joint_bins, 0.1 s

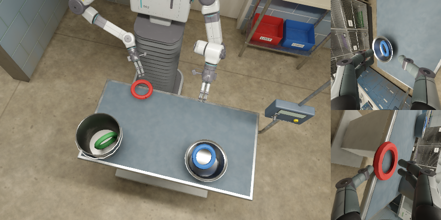R joints 13 53 -81 125 -36 -42 75, 345 -49 61, 67 48 -56, 46 33 83, 55, tips 0 -37 145, 12 35 146, -12 35 146. L joints 21 24 -5 129 22 -105 20, 545 345 325, 64 0 -77, -77 -1 -64, 54, tips 0 37 146, 12 -34 147, -12 -35 146. Torso joints 404. Camera 1160 231 1445, -40 -4 -91, -22 97 5

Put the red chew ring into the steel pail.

119 127 134 120 106 135 143 110 128 128 128 128 128 128 128 128 128 128 128 128 128 128 128 128 110 128 128 128 128 128 128 128 128 128 128
